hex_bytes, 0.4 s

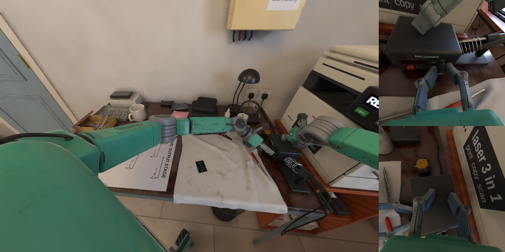R 475 441 416, 27 78 56, 90 0 -44, 30. L 390 492 393, 80 52 -30, -9 -39 -92, 19. Base. Head 36 40. Camera 531, 0 65 76, 100 0 0

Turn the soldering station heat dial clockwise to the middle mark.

8017FC7FE800800800BD97F98098019CC7E7A7DE72800800800800800
